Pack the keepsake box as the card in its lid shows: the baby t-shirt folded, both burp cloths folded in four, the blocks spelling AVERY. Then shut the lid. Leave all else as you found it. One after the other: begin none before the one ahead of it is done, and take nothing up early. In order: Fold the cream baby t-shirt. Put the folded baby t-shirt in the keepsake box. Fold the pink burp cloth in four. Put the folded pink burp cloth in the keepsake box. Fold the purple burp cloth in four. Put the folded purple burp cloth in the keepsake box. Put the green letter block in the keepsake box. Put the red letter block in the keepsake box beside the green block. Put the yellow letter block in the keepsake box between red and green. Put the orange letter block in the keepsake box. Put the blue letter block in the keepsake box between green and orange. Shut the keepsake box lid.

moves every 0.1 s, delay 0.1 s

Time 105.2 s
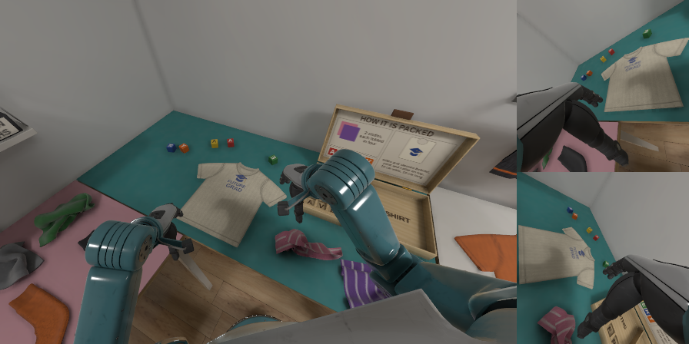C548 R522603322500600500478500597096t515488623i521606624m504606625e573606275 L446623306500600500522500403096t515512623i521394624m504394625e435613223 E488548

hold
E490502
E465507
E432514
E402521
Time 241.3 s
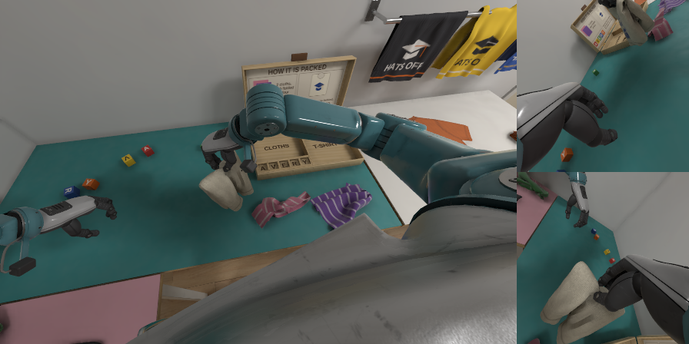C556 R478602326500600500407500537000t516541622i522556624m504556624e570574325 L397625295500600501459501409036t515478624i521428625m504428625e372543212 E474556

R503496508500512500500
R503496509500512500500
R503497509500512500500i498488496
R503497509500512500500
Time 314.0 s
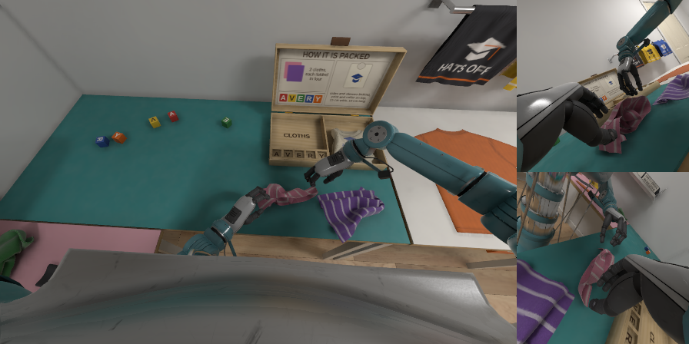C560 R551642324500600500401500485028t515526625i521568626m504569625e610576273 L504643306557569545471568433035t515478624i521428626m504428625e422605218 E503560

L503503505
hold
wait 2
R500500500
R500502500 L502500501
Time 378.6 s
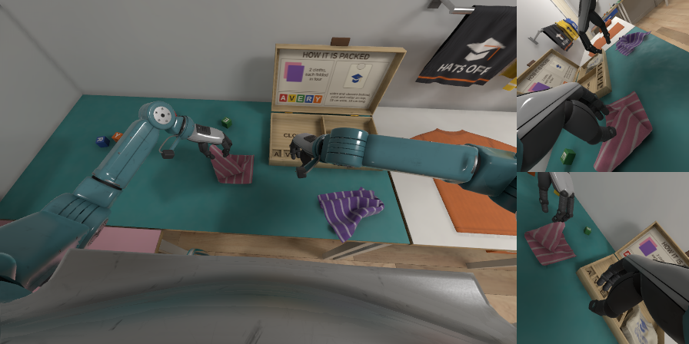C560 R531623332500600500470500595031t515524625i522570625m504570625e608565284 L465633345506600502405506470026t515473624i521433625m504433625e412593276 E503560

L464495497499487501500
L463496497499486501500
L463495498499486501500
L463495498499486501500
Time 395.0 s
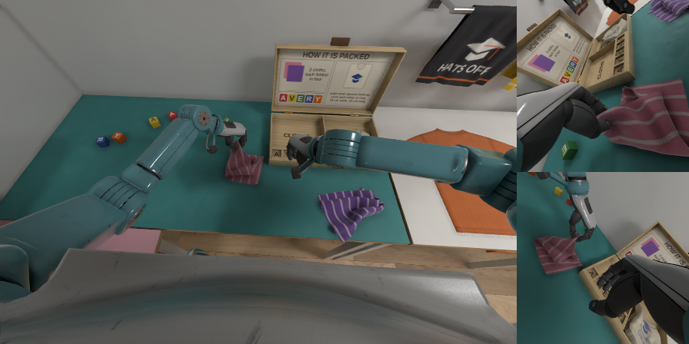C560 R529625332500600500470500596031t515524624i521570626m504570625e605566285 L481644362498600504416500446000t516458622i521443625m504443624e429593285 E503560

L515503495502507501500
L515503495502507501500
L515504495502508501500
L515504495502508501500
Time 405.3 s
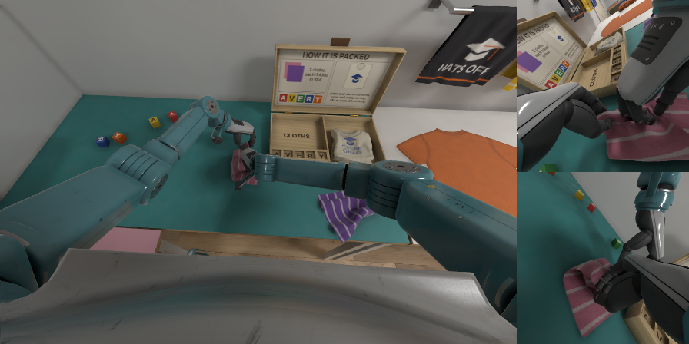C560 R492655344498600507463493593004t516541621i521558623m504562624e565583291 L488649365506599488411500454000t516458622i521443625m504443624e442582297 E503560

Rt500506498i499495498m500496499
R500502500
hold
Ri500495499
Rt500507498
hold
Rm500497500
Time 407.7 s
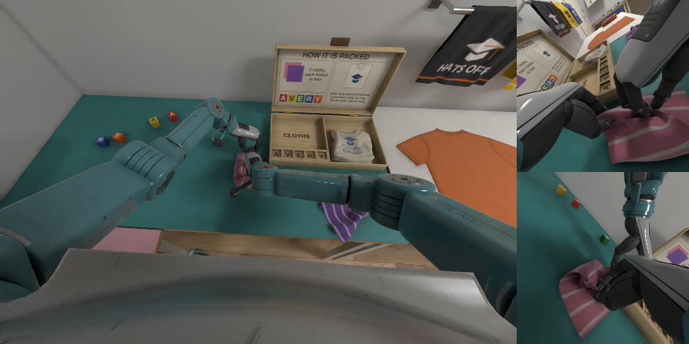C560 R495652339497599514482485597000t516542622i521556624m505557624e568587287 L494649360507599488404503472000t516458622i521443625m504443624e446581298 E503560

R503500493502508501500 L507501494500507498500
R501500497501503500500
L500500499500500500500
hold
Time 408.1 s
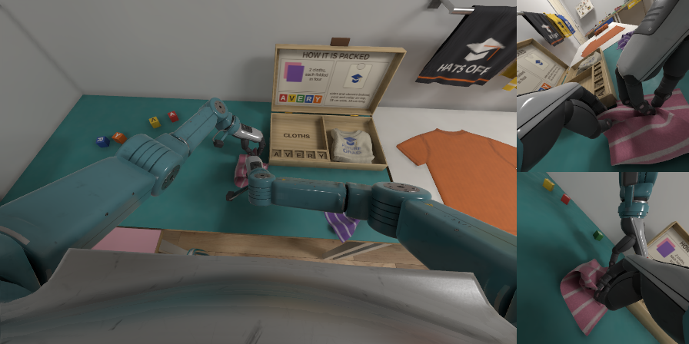C560 R496652336498598517491483598000t516543622i521556624m505557624e568590284 L496650358508599487402506480000t516458622i521443625m504443624e449578300 E503560

hold
R500500495 L500501496501501500500
R500500489501501500500e501501498 L500503490
R499501486501502500500e500503497 L500503486501501500500
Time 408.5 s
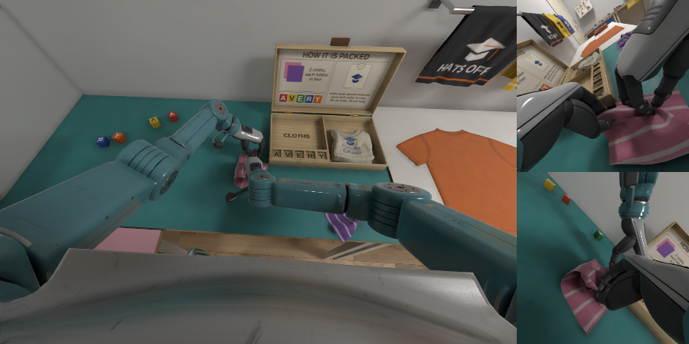C560 R496652335498598517491483598000t516543622i521556624m505557624e568590283 L496650357508599488402505480000t516458622i521443625m504443624e448580298 E503560

R499500486501502500500 L500502486501501500500
R499500487501501500500 L500503486501501500500
R499500488501501500500 L500503486501501500500
R499501487501501500500 L500503486
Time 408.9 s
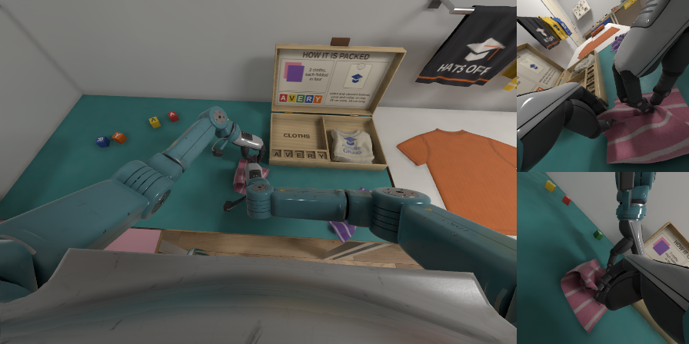C560 R495652329498598519493481598000t516543622i521556624m505557624e568592282 L496651351507599490402505482000t516458622i521443625m504443624e443588292 E503560

R499501487501501499500 L500503487501501500500
R500500492501501499500 L500502492
hold
hold
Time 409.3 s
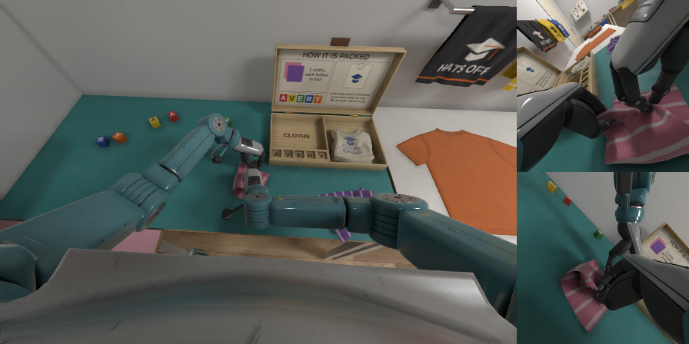C560 R495652325499598521494479598000t516543622i521556624m505557624e568594280 L496652347507599491402506483000t516458622i521443625m504443624e439593287 E503560

hold
L500499501
L500499501500501501500t500496499i499505499m500501500
L500499502t499507501i500496500m500495500
L501497502t499513502i500491501m500491501
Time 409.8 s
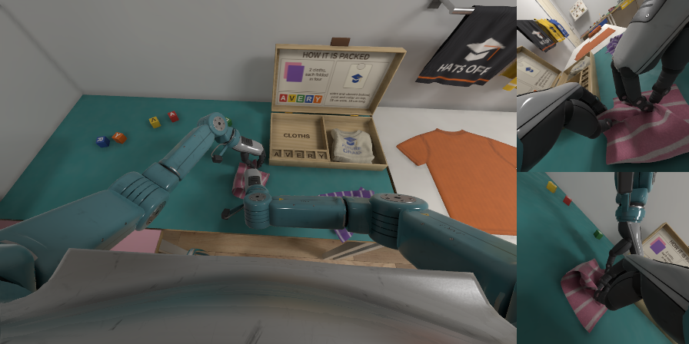C560 R495652325499598521494479598000t516543622i521556624m505557624e568594279 L496652347506599491401505484000t516458622i521444625m504443624e440592288 E503560

L504490503500498500500t499515502i500490501m500491501
L506484503500496500500t499507502i500496501m500497501
L507484501500495500500t500503501i500499500m500499500
L508487500500495500500
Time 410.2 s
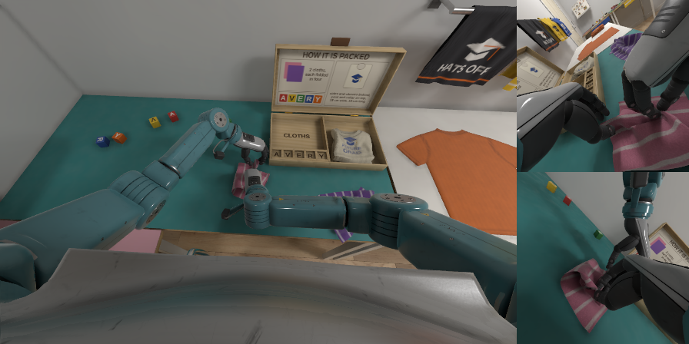C560 R495652325499598521494479598000t516543622i521556624m505557624e568594280 L498647348507599491402505480021t515471625i521435626m504435625e440592288 E503560

L508489499500495500500
L508489499500496499500
hold
L501498500499499500500
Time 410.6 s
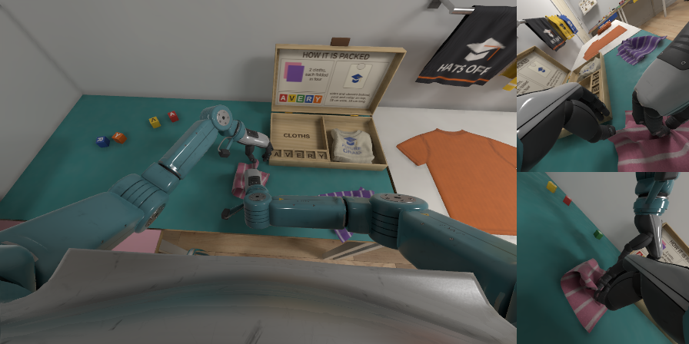C560 R495652325499598521494479598000t516543622i521556624m505557624e568594280 L501642348508599492404505474021t515471625i521435625m504435625e439593287 E503560

hold
hold
L504501498500505501500t500496500i500503500m500502500
L507501495500511502500t500494500i500505500m500505500
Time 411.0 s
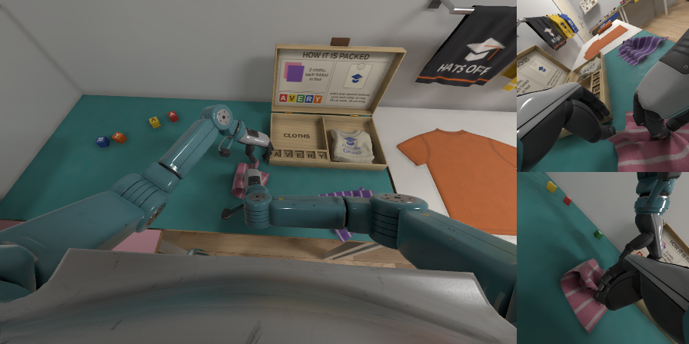C560 R495652325499598521494479598000t516543622i521556624m505557624e568594280 L501642348507599491404505474021t515471625i521435625m504435625e439593287 E503560

L509502494500513502500i500505500
L508502493500512502500i500504500m500505500
L508502493500512502500t500495498i500503499m500501499
L508502493500513502500t500498500i500502500m500502500
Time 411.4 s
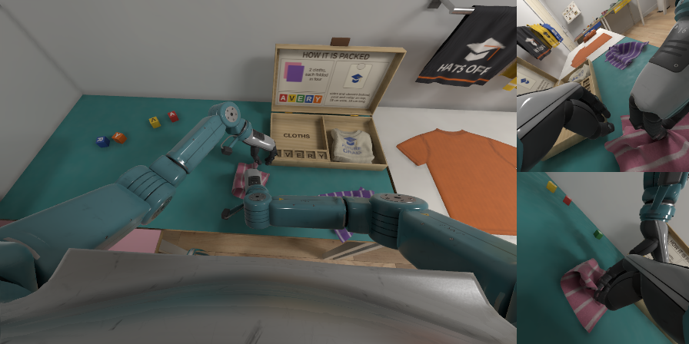C560 R495652325499598521494479598000t516543622i521556624m505557624e568594279 L505643345502599490400502492010t515465625i521441625m504440625e443590290 E503560

L508507492500512501500t500497499m500501500
L507510491500512500500t500493498i500504499m500502500
L506513491500512500500t500501500i500501500m500501500
L506513491500511500500e510493505
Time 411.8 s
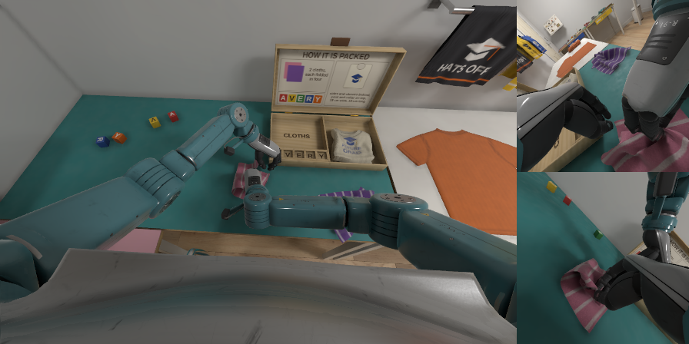C560 R495652325499598521494479598000t516543622i521556624m505557624e568594280 L508646341499599490401500511002t515460623i521444625m504442625e448587292 E503560

L504514494500506500500i500498501e506493505
L501515497e504495504
L500510499
hold
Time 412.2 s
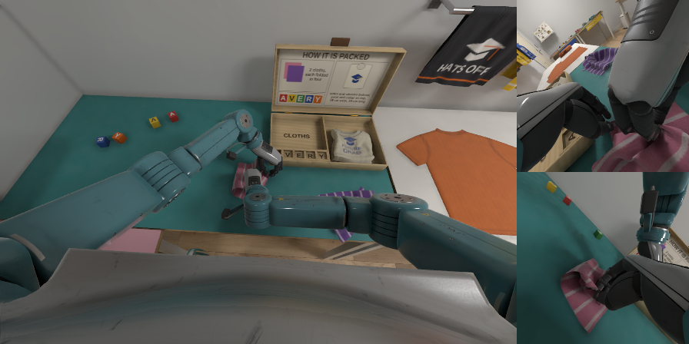C560 R495652325500598521494479598000t516543622i521556624m505557624e568594280 L509653339498599490402500518007t515464624i521443626m504442625e452584294 E503560

hold
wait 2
L500502500
L500504500
L500504501e501497503
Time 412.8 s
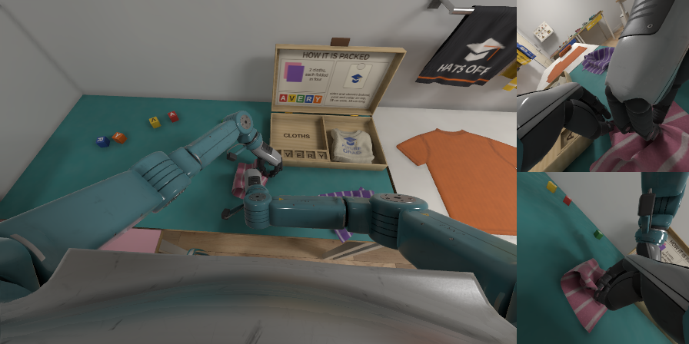C560 R495652325499598521494479598000t516543622i521556624m505557624e568594279 L509653339498599490402500518007t515464624i521443626m504442625e452584294 E503560

L500504501e500496504
L500504501e501496503
L500505500e502497502
L500504499e502498501
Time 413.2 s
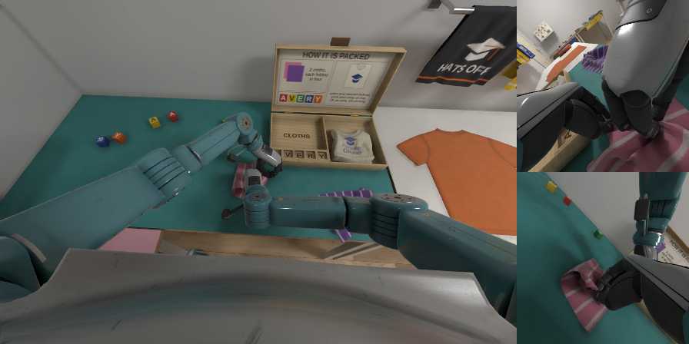C560 R495652325499598521494479598000t516543622i521556624m505557624e568594279 L509655339498599490402500518007t515464624i521443626m504442625e453583296 E503560

L500500500
hold
hold
hold
hold
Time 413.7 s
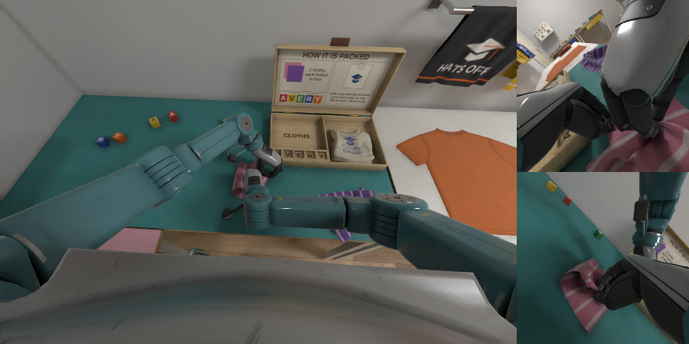C560 R495652325499598521494479598000t516543622i521556624m505557624e568594280 L509655339498599490402500518007t515464624i521443626m504442625e453582296 E503560

hold
L499501500500500497500t499500501
L498501500499499494500
L498502500499499495500
hold
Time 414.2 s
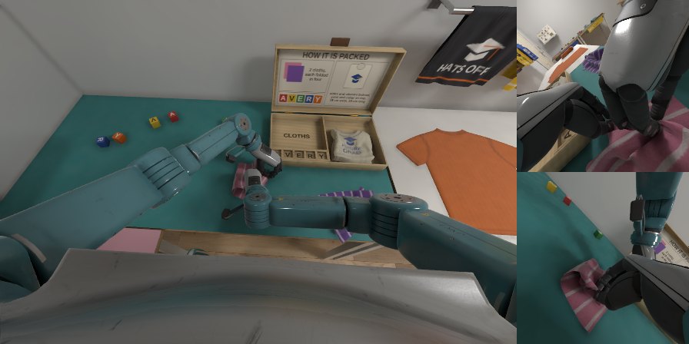C560 R495652325499598521494479598000t516543622i521556624m505557624e568594280 L509655340503599489402505518006t515464625i521443626m504442625e452583296 E503560

Lt499501500
hold
R500500500
R500500496500504500500 Lt498502500
R501500491500508500500
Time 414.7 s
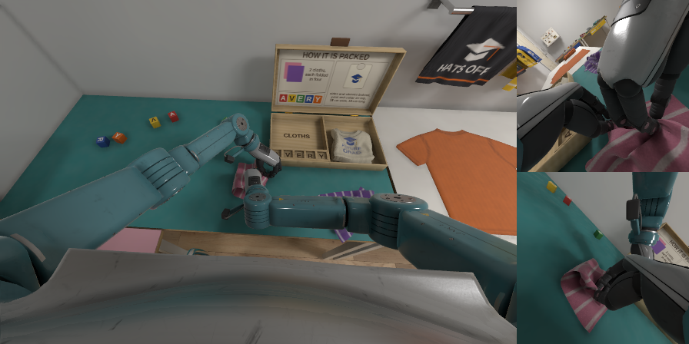C560 R495652325499598521494479598000t516543622i521556624m505557624e568594280 L509655340504599489402506517006t516463625i521443626m504442625e452583296 E503560

R500500489500509501500
R500500489500510501500
R501501488500511500500
R501502488500513499500 Lt498502500
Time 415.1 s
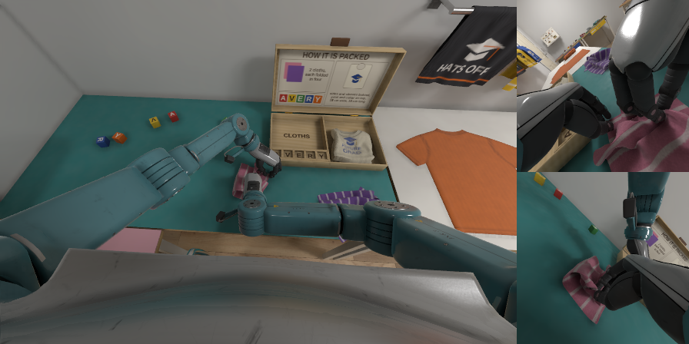C560 R495652321501598521507479598000t516543622i521556624m505557624e565597276 L509655340504599489402506517006t515463624i521443626m504442625e452583296 E503560

R501502488500514499500
R500502488500513500500 Lt498503500
R500501492500508500500
Lt498503501
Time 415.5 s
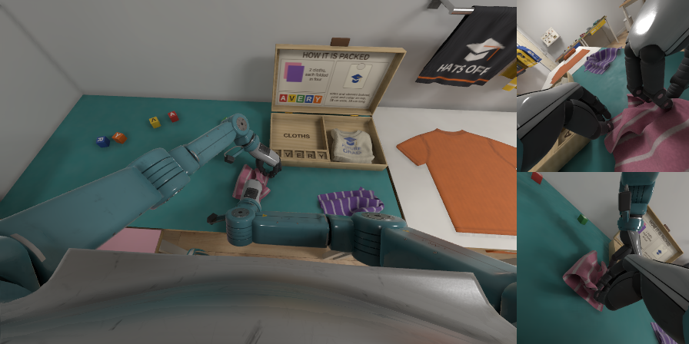C560 R496653315506598520526479594000t516543622i521556624m505557624e559600271 L509655340504599489402506517006t515463624i521443626m504442625e452583296 E503560

hold
Lt500499500i500503499
R500501500499500500500 Lt500493498i500506498m500503499
R500502500496500502500t500504499i499495499m500499500 Lt501491497i500508498
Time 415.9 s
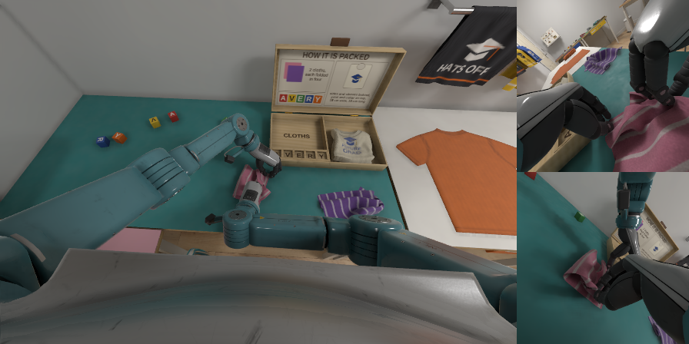C560 R496653314506598520528479594000t516543622i521556624m505557624e558600271 L509655340504599489402506517005t515463624i521444625m504442625e452583296 E503560

R500502500493500503500t500496501i499501500m500502500e504498504 Lt501493498i500505498
R500501498t499485502i500510501m500510501 Lt500497499i500502499
R500498497498499500500t499490502i500505501m500504501 Lt499500500i500501500
R501488496500496500500t499488502i500509501m500508501 Lt500502501i500500501m500499501
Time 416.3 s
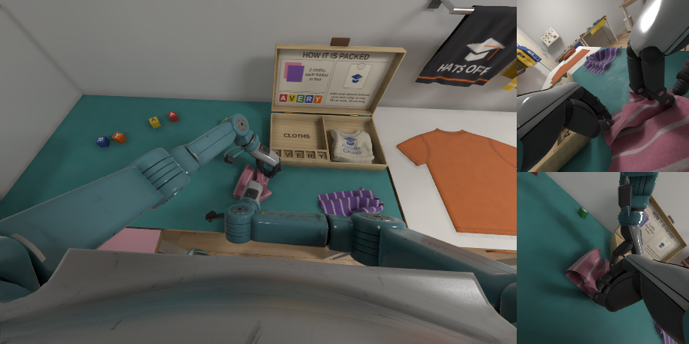C560 R496653313504599513528486595011t515535624i521561625m505562625e559600272 L509656339504599489402506517000t516458622i521447624m504445624e452583296 E503560

R503479497500493500500t500496500i500502500m500502500 Li500499501
R506480499499490500500t500494500i500506500m500506500 Lt500503501
R509484500498489500500
R510486500499488500500
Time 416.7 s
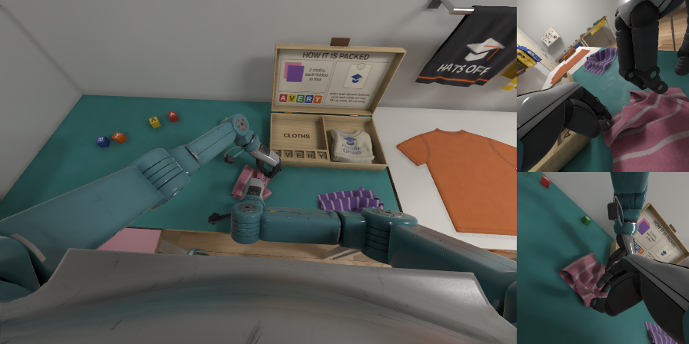C560 R498646312502599513517487598024t515527624i521567625m504567625e564598273 L509655339504599489402506517000t516459623i521446625m504444625e452583296 E503560

R510487500499488500500i500501500e524490510
R510487500498489500500
R511487501498489500500 Lt500503501
R513489500498488500500
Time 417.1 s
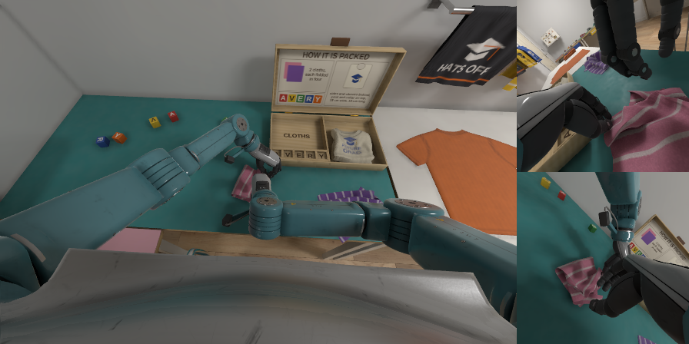C560 R502640312500599511500489599029t515525624i521569625m504569626e574595277 L509655339505599489402506517000t516459623i521446625m504444625e452583296 E503560

R516491500498488500500
R517491500498489500500
R516492500497490500500
R510495500498493500500
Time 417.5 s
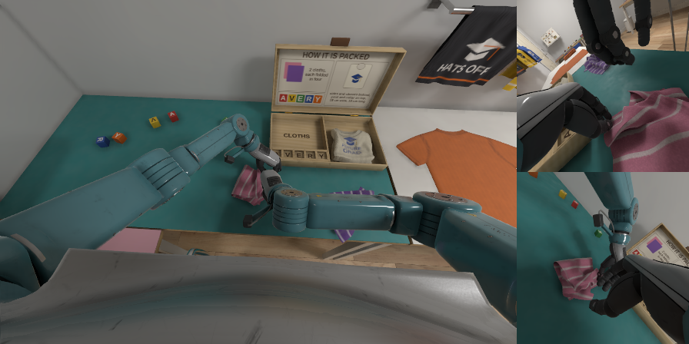C560 R509636312498600508483492598029t515525624i521569625m504569626e586590279 L509655339505599489402506517000t516460623i521446625m504444625e452583296 E503560

hold
hold
hold
hold
hold
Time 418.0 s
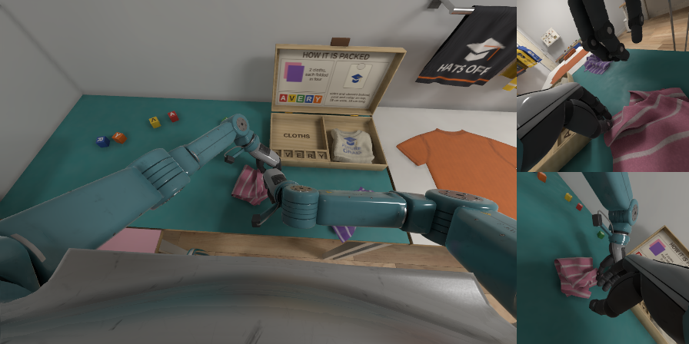C560 R510635312498600506479493597029t515525624i521569625m504569626e590587279 L509655339504599489402506517000t516460623i521446625m504444625e452583296 E503560

R501501501
hold
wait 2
R501500500500497500500 L502495499500499501500i500499500
R502500501501494499500t500499500i500501500m500501500 L505488499501497502500t499504501i500497500m500499500
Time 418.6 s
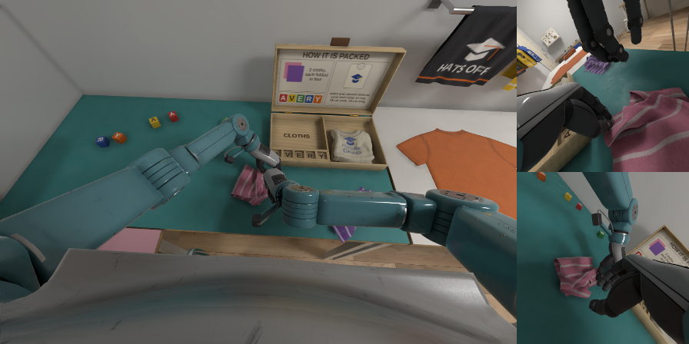C560 R510635312498600506479493597029t515525624i521569625m504569626e590587279 L509655339504599489402506517000t516460623i521446625m504444625e452583296 E503560

R504501501501491499500 L504484500502495503500t500509501i500490500m500493500
R506502501500489500500e515488502 L500483501503494503500t500510500i500489500m500491500
R508503502500489501500 L499483500503493502500t500508500m500492500
R508503502500489500500t500498500i500501500m500501500 L498484500502493501500t500501500i500499500m500499500
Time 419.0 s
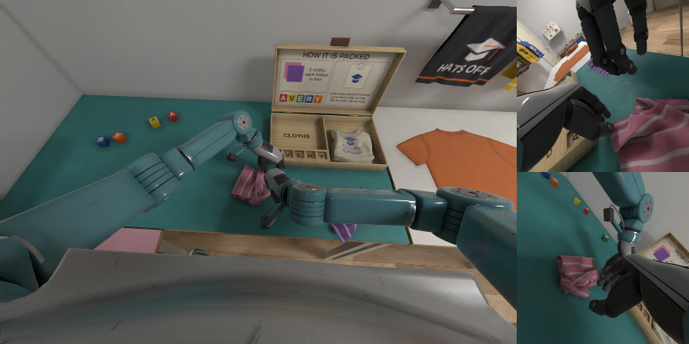C560 R512636313498600507467493594030t515525624i521570626m504570626e595584279 L510649340501600492401502511014t515468624i521439625m504439625e445586294 E503560

R508505502500487500500 L491484503503492501500t500505500i500496500m500496500
R507505503500486500500 L483484505503491500500t500505500i500495500m500495500e472502497
R508506502499486500500 L480485506503491500500t500506500
R507505503500488500500 L481486505503492500500
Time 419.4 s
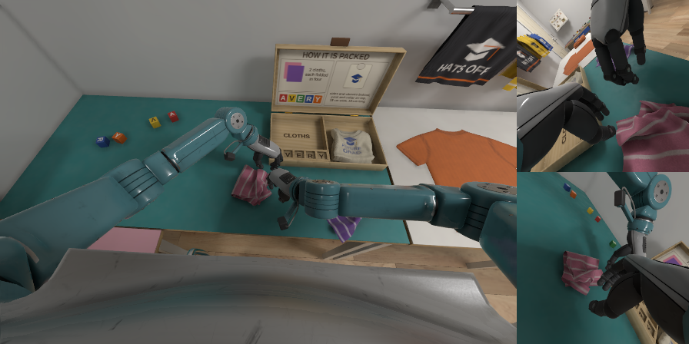C560 R515638313497600507450493586033t515523624i521571626m504571626e601579279 L506642341500600497400500499025t515473624i521433625m504433625e436588292 E503560

R505503502500492500500 L488491503502495500500
hold
hold
R500501500
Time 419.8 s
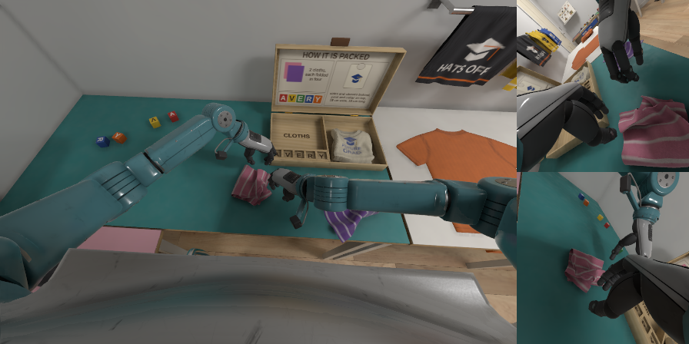C560 R518639314496600506439493579033t515523624i521571626m504571626e605576279 L501638342500600500400500491031t515476624i521431625m504430625e429588291 E503560

L500501500
L502506499500502499500
L504512497500505498500
L505515496500507498500
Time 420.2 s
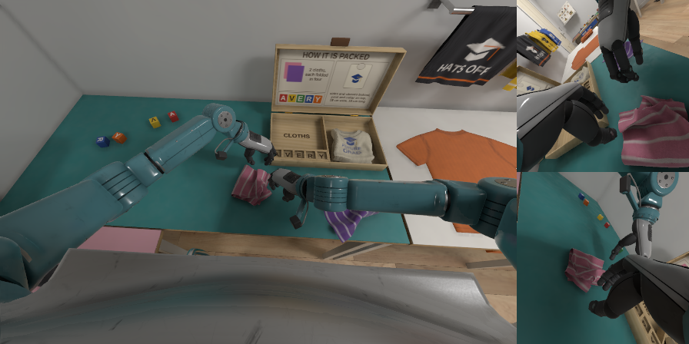C560 R518639314496600506439493579033t515523624i521571626m504571626e605576279 L502639342501600500400501492031t515476624i521430625m504430625e429588291 E503560

L504515497500507498500
L503514497501506499500
L502512497501505500500
L502511497500505500500
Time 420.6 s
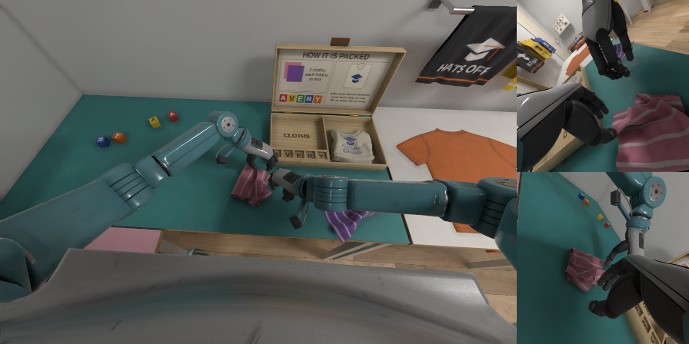C560 R518639314496600506439493579033t515523624i521571626m504571626e605576279 L503646341503600500400503502031t515476624i521430625m504430625e433589290 E503560

L501511498500504500500
L501513499500502500500
L501513500
L500508500
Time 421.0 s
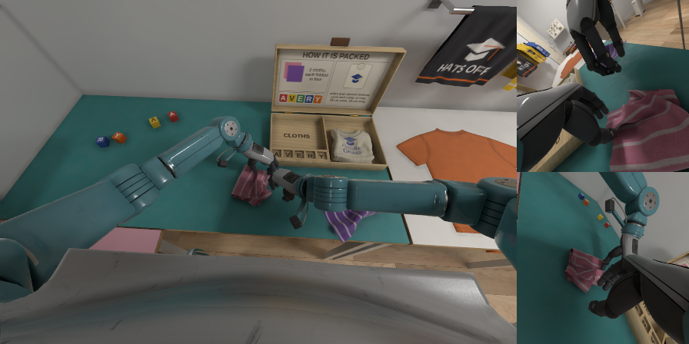C560 R518639314496600506439493579033t515523624i521571626m504571626e605576279 L504651340503600500400503508031t515476624i521430625m504430625e436589290 E503560

hold
hold
hold
L500501500
L500503500
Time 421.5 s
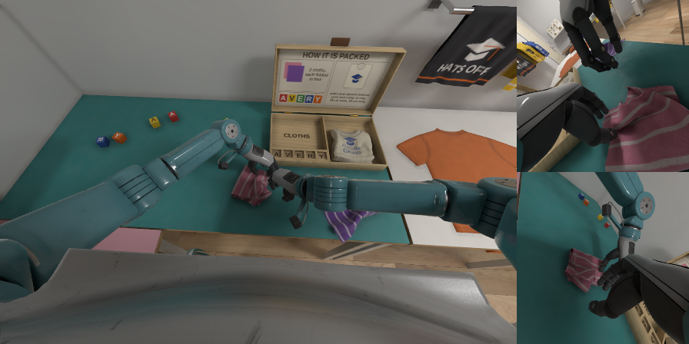C560 R518639314496600506439493579033t515523624i521571626m504571626e605576279 L504653340503600500400503508031t515476624i521430625m504430625e437590290 E503560

L500504500
L500504500
L501504500
L501505500
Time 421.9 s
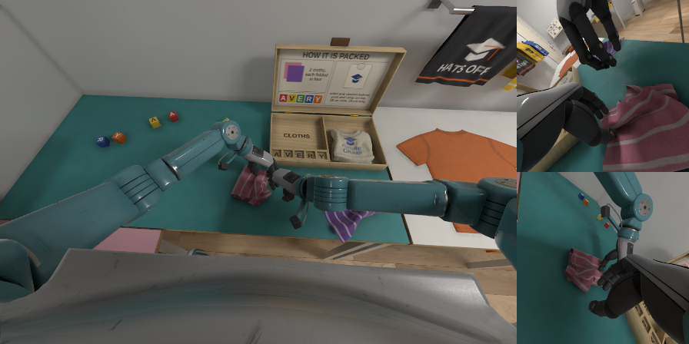C560 R518639314496600506439493579033t515523624i521571626m504571626e605576279 L504654340503600500400503508031t515476624i521430625m504430625e437590290 E503560

L500504500
L499500500
Lt500499500
hold
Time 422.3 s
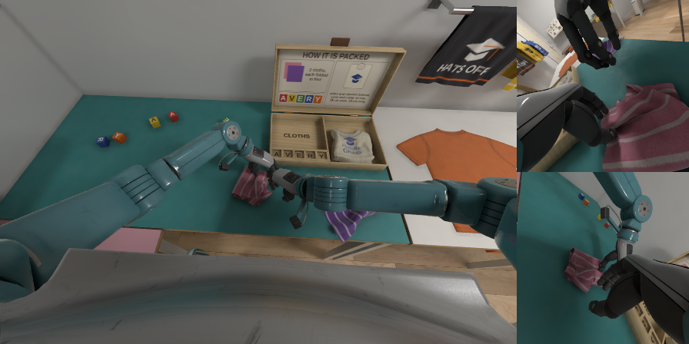C560 R518639314496600506439493579033t515523624i521571626m504571626e605576279 L504655340503600500400503508032t515477624i521430625m504430625e438590290 E503560

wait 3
L500500500
L500499500t500498500i500502500m500502500
L500499500i500501500m500501500
L500499500t500492498i500505499m500502499
Lt501486497i499508498m500504499
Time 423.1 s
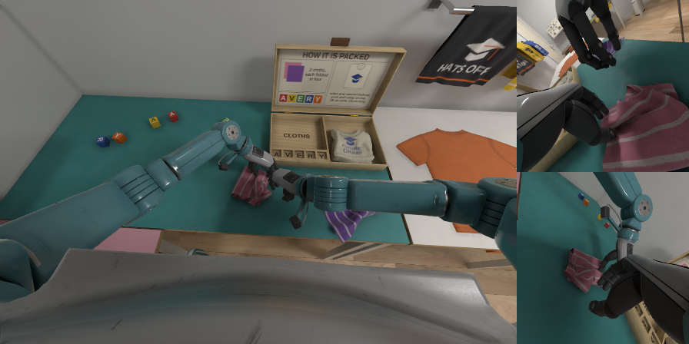C560 R518639314496600506439493579033t515523624i521571626m504571626e605576279 L504655340503600500400503508029t515475624i521432625m504431625e437590290 E503560

Lt501485497i499509498m500505499
hold
Lt500493498i500505499m500504499
Li500504500m500504500
